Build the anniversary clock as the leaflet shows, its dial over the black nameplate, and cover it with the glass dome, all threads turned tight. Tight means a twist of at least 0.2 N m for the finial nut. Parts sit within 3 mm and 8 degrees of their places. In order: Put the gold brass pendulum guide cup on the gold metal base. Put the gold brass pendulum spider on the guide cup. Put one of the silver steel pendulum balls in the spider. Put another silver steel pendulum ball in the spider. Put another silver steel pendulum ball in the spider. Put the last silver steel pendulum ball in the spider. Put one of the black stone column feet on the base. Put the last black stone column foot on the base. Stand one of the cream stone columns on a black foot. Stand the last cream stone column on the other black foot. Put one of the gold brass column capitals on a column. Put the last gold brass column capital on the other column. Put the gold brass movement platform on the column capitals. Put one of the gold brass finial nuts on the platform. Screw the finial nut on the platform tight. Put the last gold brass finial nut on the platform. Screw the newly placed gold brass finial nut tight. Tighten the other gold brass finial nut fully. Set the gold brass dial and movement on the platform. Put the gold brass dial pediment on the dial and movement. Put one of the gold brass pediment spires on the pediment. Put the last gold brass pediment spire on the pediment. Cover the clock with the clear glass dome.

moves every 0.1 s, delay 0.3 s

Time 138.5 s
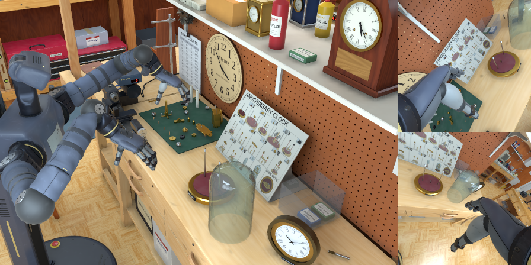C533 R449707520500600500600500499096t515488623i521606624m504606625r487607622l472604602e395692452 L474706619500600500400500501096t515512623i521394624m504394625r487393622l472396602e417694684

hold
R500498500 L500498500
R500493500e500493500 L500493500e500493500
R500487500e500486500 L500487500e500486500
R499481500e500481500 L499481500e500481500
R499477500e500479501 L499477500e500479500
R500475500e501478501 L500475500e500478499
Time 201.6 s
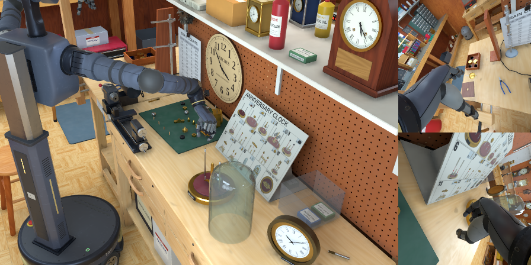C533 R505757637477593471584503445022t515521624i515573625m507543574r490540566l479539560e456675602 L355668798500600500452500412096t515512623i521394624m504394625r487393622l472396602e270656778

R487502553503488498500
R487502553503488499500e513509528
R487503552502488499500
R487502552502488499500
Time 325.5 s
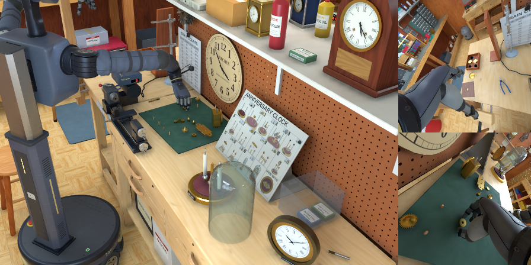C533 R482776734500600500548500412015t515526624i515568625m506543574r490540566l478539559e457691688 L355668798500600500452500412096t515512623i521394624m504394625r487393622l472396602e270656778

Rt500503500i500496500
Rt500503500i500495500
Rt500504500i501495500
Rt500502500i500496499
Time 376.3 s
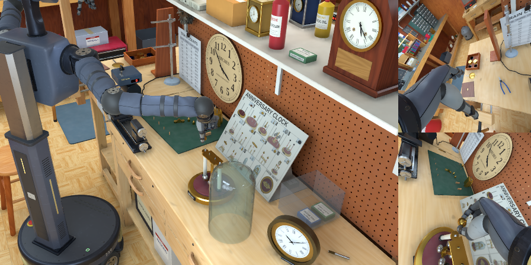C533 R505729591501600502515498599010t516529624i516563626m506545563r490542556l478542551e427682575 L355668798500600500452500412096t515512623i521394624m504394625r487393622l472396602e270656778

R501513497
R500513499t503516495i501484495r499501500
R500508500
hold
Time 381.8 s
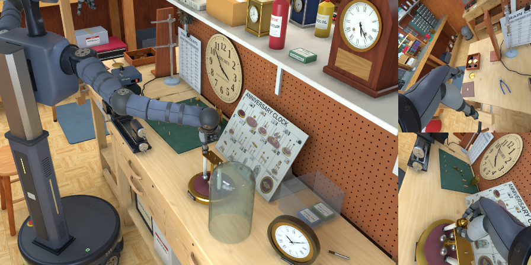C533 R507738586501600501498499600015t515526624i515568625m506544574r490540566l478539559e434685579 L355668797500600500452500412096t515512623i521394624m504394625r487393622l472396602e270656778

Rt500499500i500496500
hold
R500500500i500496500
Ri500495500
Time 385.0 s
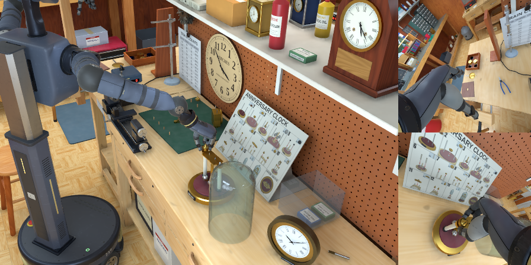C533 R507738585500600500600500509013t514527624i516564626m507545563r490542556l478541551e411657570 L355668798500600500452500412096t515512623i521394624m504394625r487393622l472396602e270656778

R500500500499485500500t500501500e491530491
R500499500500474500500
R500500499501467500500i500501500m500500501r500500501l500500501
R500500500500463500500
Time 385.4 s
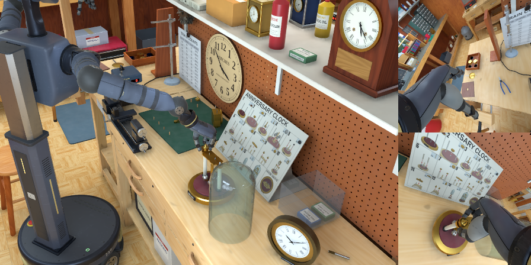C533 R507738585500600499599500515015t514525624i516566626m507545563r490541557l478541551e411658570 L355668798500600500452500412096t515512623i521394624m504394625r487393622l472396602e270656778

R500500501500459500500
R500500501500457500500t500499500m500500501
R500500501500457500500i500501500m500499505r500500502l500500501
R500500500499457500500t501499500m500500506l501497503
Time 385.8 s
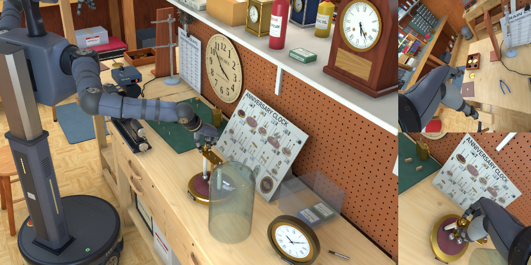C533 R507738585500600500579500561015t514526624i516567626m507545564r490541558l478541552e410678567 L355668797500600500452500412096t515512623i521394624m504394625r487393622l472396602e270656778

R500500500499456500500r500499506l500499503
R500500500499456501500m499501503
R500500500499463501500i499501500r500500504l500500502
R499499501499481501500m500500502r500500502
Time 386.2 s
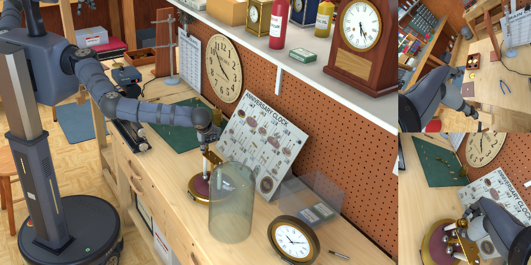C533 R507738585501600500525499597016t515525624i516568626m507544569r490541559l478540554e425685574 L355668798500600500452500412096t515512623i521394624m504394625r487393622l472396602e270656778

R499500500499495501500m500500502r500500502l501500502
hold
Rt500499501i500494500m500499503l501499503
hold
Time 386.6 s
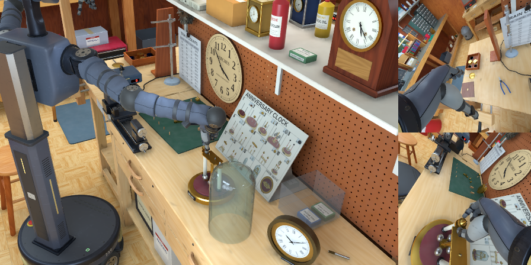C533 R507738586500600501483499599017t515525624i515569626m506545571r490541564l478539557e441684584 L355668798500600500452500412096t515512623i521394624m504394625r487393622l472396602e270656778

R500500500t500499500i500494500
Ri501493500
Ri501493500
Rt500505499i501495498
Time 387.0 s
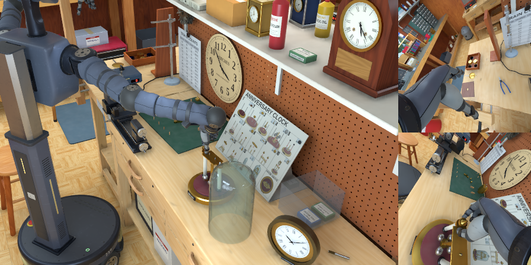C533 R507738586500600500483500598015t515524625i515564626m506544574r490540566l479539559e441684585 L355668798500600500452500412096t515512623i521394624m504394625r487393622l472396602e270656778

Rt500510499i501492497m500500498r500500498l500501498
Rt501514497i502488495m500500497r500500497l501500497
R500500499500508500500i502487495
R500501499499529500500t501513497i503485495m500500497r500500497l501500497
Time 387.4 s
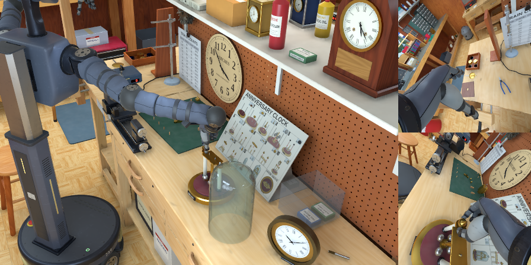C533 R506738586500600500483500598012t515525624i515562626m506544574r490540566l479539560e441684585 L355668798500600500452500412096t515512623i521394624m504394625r487393622l472396602e270656778

R500500499499546500500t501512497i502486496m500500497r500500497e450503466
R499499498500553499500m500500497l500500498
R500500498501553499500m500500497r500500497l500500498e447493474
R500500499501551499500
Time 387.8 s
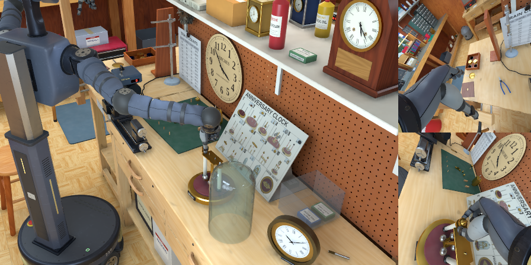C533 R507738586499600499512501599010t514528624i516561625m506544571r490540562l479539556e435685580 L355668798500600500452500412096t515512623i521394624m504394625r487393622l472396602e270656778

R500500499500547499500m500500497r500501497l500501498
R499500499500540499500e480463494
R499500499500534499500m500500497l500501498
R499500499500532499500m500500497r499501498
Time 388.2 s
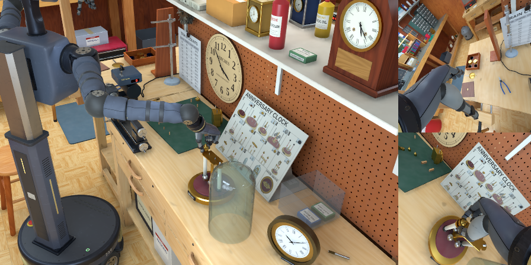C533 R507738586499600499578501562010t514528624i515562626m507544568r491540559l479539554e414681569 L355668798500600500452500412096t515512623i521394624m504394625r487393622l472396602e270655778

R499500500500524499500
R499500500501511500500
Rt502511497m500501499r500502499l500501500
hold
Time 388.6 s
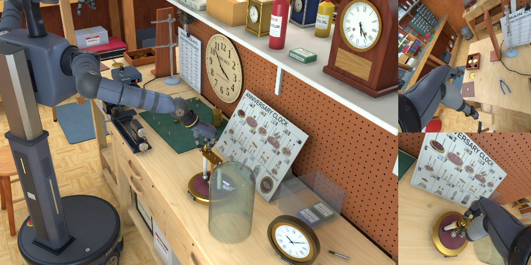C533 R507738585500600499599500517010t515528624i515562626m507544564r490541557l479540552e409663569 L355668798500600500452500412096t515512623i521394624m504394625r487393622l472396602e271656778

hold
Rt501506499i501493498r500499500
Rt499500500i500499500m500499500l500499500
Rt500498500i500501500
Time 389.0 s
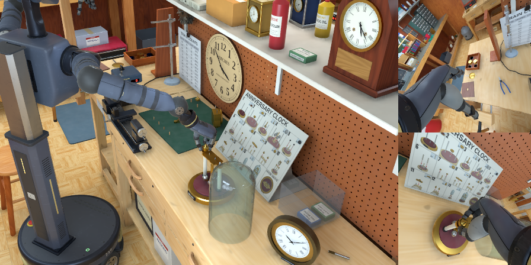C533 R507738585500600500599500511010t514528624i515562626m507545563r490543556l478541551e410659570 L355668798500600500452500412096t515512623i521394624m504394625r487393622l472396602e271656778

Rt500497500i500503500
Rt500496500i499503500
Rt500497500i500503500
Rt500501500
hold
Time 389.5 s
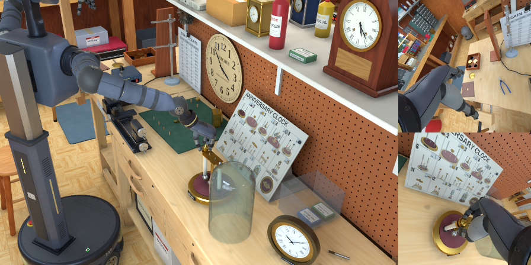C533 R507738585500600500599500511014t514526624i515565626m507544563r490542556l478540551e410658570 L355668798500600500452500412096t515512623i521394624m504394625r487393622l472396602e271656778

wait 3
Ri499501499
hold
Ri500502500m500500502r500500502l501500501
R500500500499493500500m500499506e494515494
R500500500499481500500t501500500m500498507r500499506l501499505
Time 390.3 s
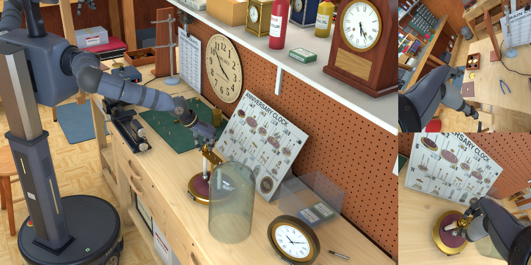C533 R507738585500600500599500511015t514526624i515567626m507544563r490542556l478540551e410658570 L355668798500600500452500412096t515512623i521394624m504394625r487393622l472396602e271656778

R500500499500472500500i500499499m500499507r500499504l500499504
R500500500501466500500m500499504
R500500501500460500500t500499500r500498503l500500502
R500500501500457500500m499500502r500499503
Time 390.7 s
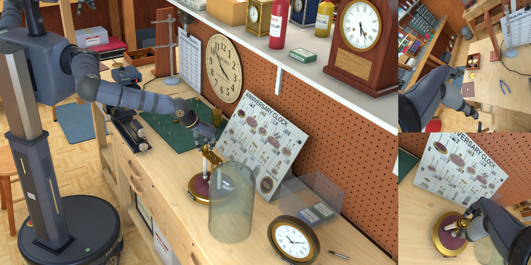C533 R507738585500600499595500530015t514526624i515569626m507543569r490541560l479540554e409666568 L355668798500600500452500412096t515512623i521394624m504394625r487393622l472396602e270656778

R500500501500456500500r500499503l501500502
R500500500499456500500
R500500500499456500500m500501501r500500502l500500502
R499500500499457501500m500501501r500501501l500500502
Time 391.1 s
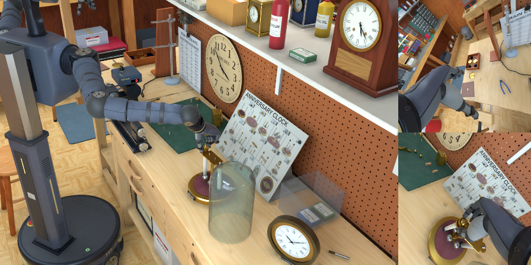C533 R507738585500600500561500579015t515525624i515568625m506542572r490539564l478539557e414682569 L355668798500600500452500412096t515512623i521394624m504394625r487393622l472396602e270656778

R499500500499457501500r500501501
R500500500499470501500m500501501
R500500500499488501500
R499500499
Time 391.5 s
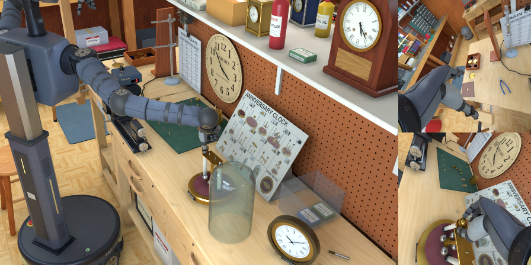C533 R506738585501600501500500600016t515525624i515569625m506543573r490540566l478539559e433685578 L355668798500600500452500412096t515512623i521394624m504394625r487393622l472396602e270656778

Rt500501500
Rt500504500i500497500
hold
Rt500504500i500496500
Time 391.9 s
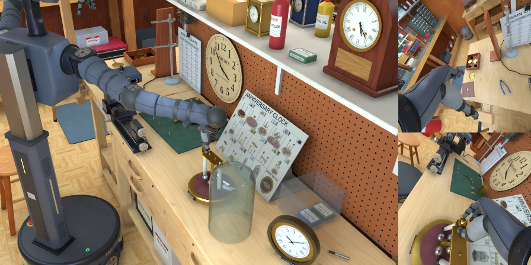C533 R507738586500600500481500598016t515525624i515569625m506543574r490540566l479539560e442684585 L355668798500600500452500412096t515512623i521394624m504394625r487393622l472396602e270656778

Rt500499500i500496500
Ri500496500
Ri500496500
Rt500504499i500498499
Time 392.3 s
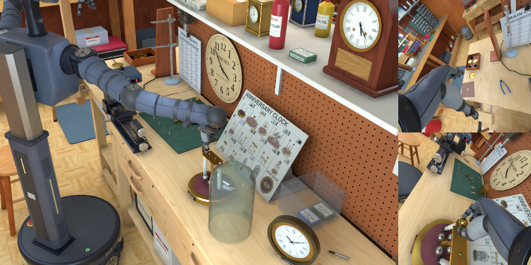C533 R507738585500600500481500598012t515528624i515566625m506543574r490540566l479539560e442684585 L355668798500600500452500412096t515512623i521394624m504394625r487393622l472396602e270656778

Rt501509498i501493498m500500498r500500498l500500498
Rt501514497i502489497m500500497r500500497l501500497
Ri502489497m500500497
R500500500500516500500m500500497r500500497l501501497
R500500500500538500500i502488496m500500497r500500497
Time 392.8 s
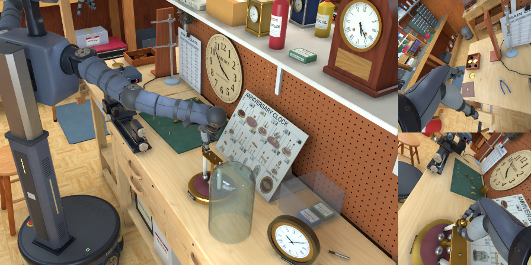C533 R507738586500600500481500598011t515527624i515563625m506544574r490540566l479539559e442684585 L355668798500600500452500412096t515512623i521394624m504394625r487393622l472396602e270656778

R499500499500550499500t501513497i501489497m500500497l500500498e445502463
R499500499500553499500m500500497r500500497l500500498
R500500499500552499500
R501500500500551499500t504512497i502488496m500500497r500501497l500501498
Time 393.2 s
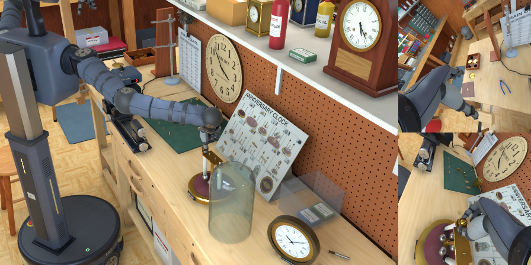C533 R507738586499600499508501600010t514528624i516562625m506544570r490540562l479540556e433685579 L355668798500600500452500412096t515512623i521394624m504394625r487393622l472396602e270656778

R500500500501546499500
R500500499501537499500t503512497m500500497l500501498
R500500499500532499500r499501498e496457502
R500500500500529500500
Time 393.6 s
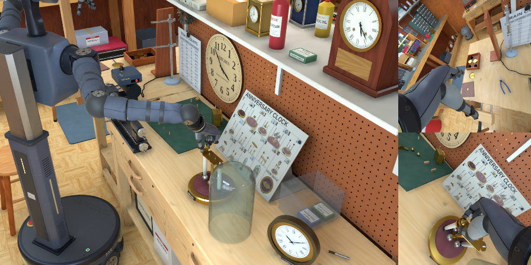C533 R507738585499600499577501564009t514529624i515563625m506544567r491540559l479540553e412680568 L355668798500600500452500412096t515512623i521394624m504394625r487393622l472396602e270656778

R500500501500518500500m500501498l500501499
hold
R500500500m500501499r500502499
hold
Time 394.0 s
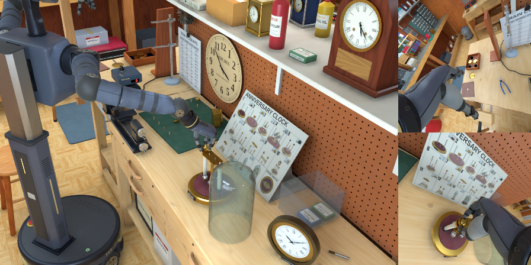C533 R507738585500600500598500518009t515529624i516563625m506544564r490541557l478541552e409662569 L355668798500600500452500412096t515512623i521394624m504394625r487393622l472396602e270656778

Rt503509498i501491498r500501500
Rt500503499i500497499r500499500
Rt500499500i500501500
Rt500498500i500502500r500499500
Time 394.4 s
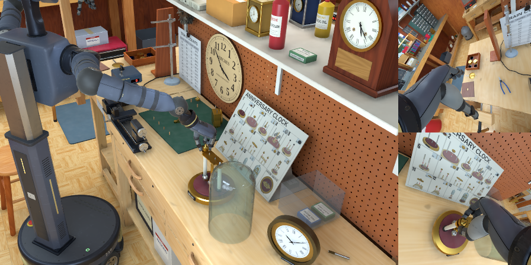C533 R507738585500600500599500513010t515529624i516563625m506545562r490543556l478542551e410660569 L355668797500600500452500412096t515512623i521394624m504394625r487393622l472396602e270656778

Rt500497500i500503500
hold
Ri500501500
Rt501500500i500501500m500499505r500499502l500498503
R500500500500498500500t501500500m500498507r500499506l500499503
R500500499500487500500m500498508l501498506
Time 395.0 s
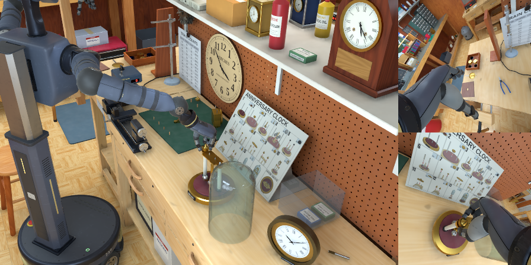C533 R507738585500600500599500513016t514525624i516567625m506545562r490542556l478542551e410660569 L355668798500600500452500412096t515512623i521394624m504394625r487393622l472396602e270656778

R500499499500475500500i499501500l500500504
R500500500501470500500m500499503r500500502l500500503
R500500500500464500500m500500502r500500502l500500502
R500500501500457500500m500500502r500500502
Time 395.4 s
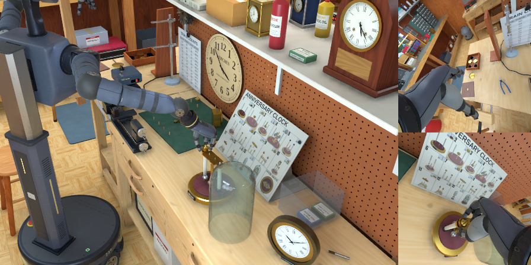C533 R507738585500600499596500526015t515525624i516567625m507543570r490541561l478540555e409664568 L355668798500600500452500412096t515512623i521394624m504394625r487393622l472396602e270656778

R500500502500452500500r500500502
R500500501500449500500m500501502r500500502l501500501
R500500500499449500500r500500502
R500500500499449500500l500499501
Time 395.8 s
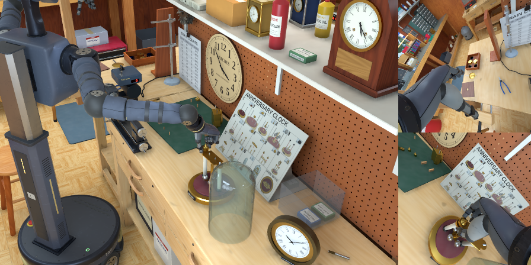C533 R507738585500600500566500575015t515525624i515568625m507542572r490541564l478540558e413681568 L355668798500600500452500412096t515512623i521394624m504394625r487393622l472396602e270656778

R499500500499463501500l500499501
R500499501499484501500
R499500499499496501500
hold
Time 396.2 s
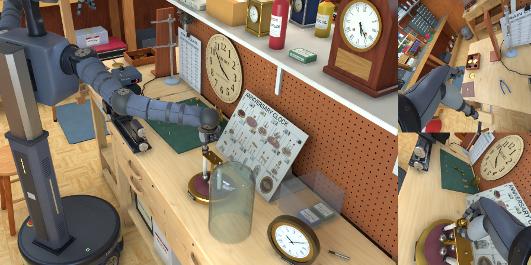C533 R507738586501600501496499600015t515525624i515568625m507543574r490541566l478539559e434685579 L355668798500600500452500412096t515512623i521394624m504394625r487393622l472396602e270656778

Rt500505500i500495500
hold
Ri500495500
Rt500499500i501495500
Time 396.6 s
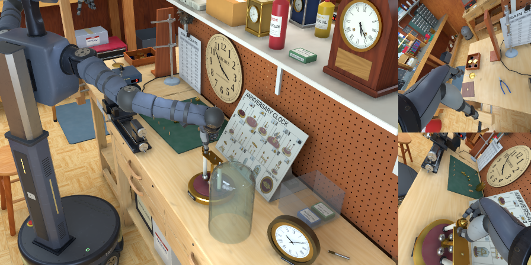C533 R506738585500600500489500599015t515525624i515568625m507543574r490541566l478539560e439684583 L354668797500600500452500412096t515512623i521394624m504394625r487393622l472396602e270656778

Rt501504499i501496499
Rt501509498i501492498m500500498r500500498l500500498
R500500500t501515496i501488496m500500497r500500497l501500497
Rt501514496
R500500500500514500500t501514496i502488496m500500497r500500497l501501497
R500500500500536500500m500500497r500500497
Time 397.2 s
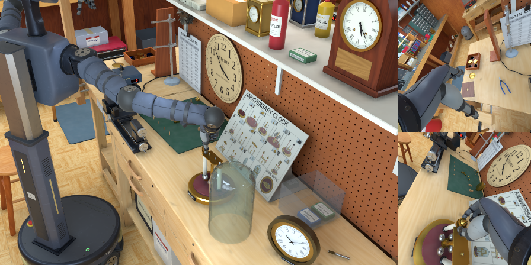C533 R507738586500600500489500599010t515528624i515563625m507543573r490541565l478539559e439684583 L355668798500600500452500412096t515512623i521394624m504394625r487393622l472396602e270656778

R500500500500550499500m500500497l501500498e447499466
R500500499500553499500m500500497r500500497l500500498
R500499499500551499500
R500500500500548499500m500500497r500501497l500500498
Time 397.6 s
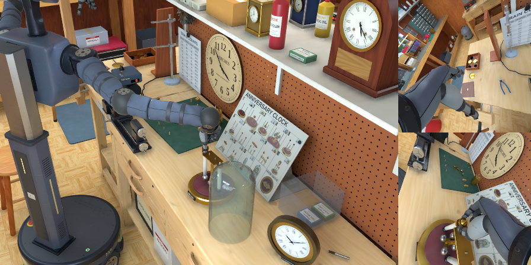C533 R507738586500600499524501597009t515529624i515563625m507543569r490541561l479540555e425684574 L355668798500600500452500412096t515512623i521394624m504394625r487393622l472396602e270656778

R500500500501544499500
R500499500501536499500t502513497m500500497r500501498l500501498
R500499499500530499500
R500500499500528500500
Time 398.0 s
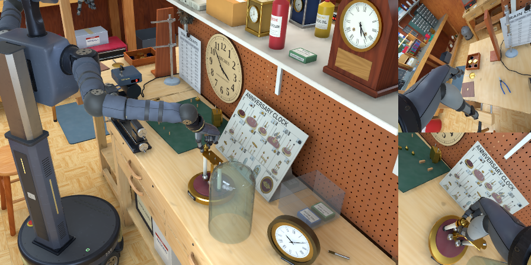C533 R507738585499600499580501561009t515529624i515563625m507543567r490541559l479540553e412678568 L355668798500600500452500412096t515512623i521394624m504394625r487393622l472396602e270656778

R500499500500523500500m500501499r499501499l500501499
R500499500500512500500
R500500500501504500500
hold
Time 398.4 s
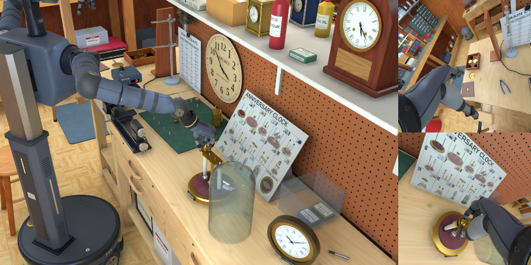C533 R507738585500600499599500516009t515529624i515563625m507543564r490541557l478541552e410660569 L355668798500600500452500412096t515512623i521394624m504394625r487393622l472396602e270656778

hold
Rt501508498i501492498
Rt500501500i500499500
Rt500499500i500501500
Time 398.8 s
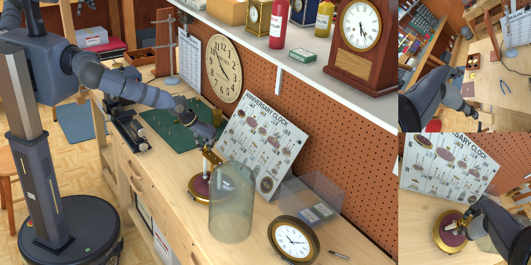C533 R507738585500600500600500505010t515529624i515563625m507544563r490542556l478542551e412655571 L355668798500600500452500412096t515512623i521394624m504394625r487393622l472396602e270656778

Rt500498500i500502500
Rt500497500i500503500
hold
Rm500500501r500500501l500500501
Rm500499505r500500503l500499504
R500500500500496500500i500501500m500498507r500499503l500499503
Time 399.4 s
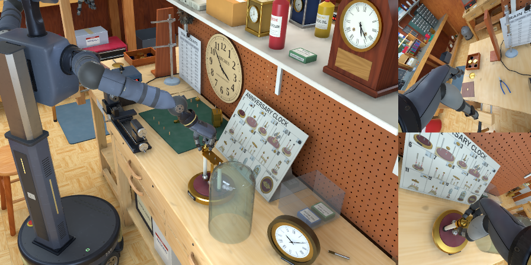C533 R507738585500600500600500505015t514525625i515567625m507544563r490542556l478542551e412655571 L355668798500600500452500412096t515512623i521394624m504394625r487393622l472396602e270656778

R500500500500485500500m499499507r500498507l501498505
R500500500500476500500m499500505r500499505l500500503
R500500500500471500500m499501504l500500503
R500500500500465500500m500500502r500500502l500500502
R500500501500461500500m500501502r500500502
